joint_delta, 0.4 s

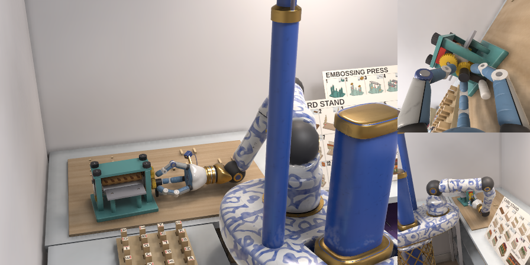R joints 36 83 29 106 70 62 6, 473 196 73, 20 98 4, -4 5 -100, 33, tips 0 -25 146, 21 12 147, -21 13 147. Torso joints 577. Base. Camera -883 790 935, 80 -43 -43, -48 -88 -1

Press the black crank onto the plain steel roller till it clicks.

R514493486500484516508501i501500500m500500500 B500500500
